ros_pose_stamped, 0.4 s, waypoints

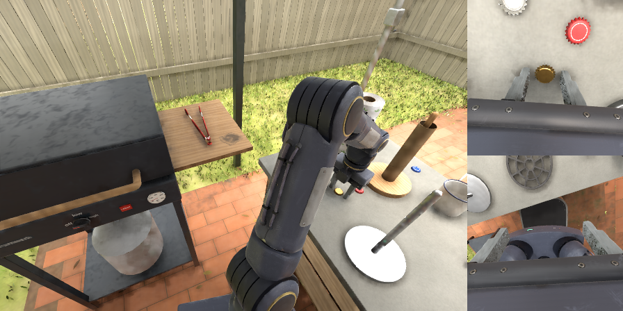R 374 -39 326, 0 0 -100, 0 -100 0, 110. L 411 454 13, 0 0 -100, 42 -91 0, 45. Base. Head 80 44. Camera -14 82 597, 12 71 -69, 99 -17 0
right_pose: {position: {x: 0.3745, y: -0.0395, z: 0.3257}, orientation: {x: 1.000, y: 0.000, z: -0.001, w: 0.001}}
right_gripper: {position: 0.1100}
left_pose: {position: {x: 0.4111, y: 0.4539, z: 0.0132}, orientation: {x: -0.977, y: -0.215, z: 0.000, w: 0.000}}
left_gripper: {position: 0.0449}
base: {forward: 0.0000, left: 0.0000, turn_left: 0.000}
head: {pan: 1.398, tilt: 0.766}

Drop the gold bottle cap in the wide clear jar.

right_pose: {position: {x: 0.3749, y: -0.0399, z: 0.3258}, orientation: {x: 1.000, y: 0.000, z: 0.000, w: 0.000}}
left_pose: {position: {x: 0.4098, y: 0.4536, z: 0.0072}, orientation: {x: -0.977, y: -0.214, z: -0.001, w: 0.002}}
head: {pan: 1.397, tilt: 0.766}
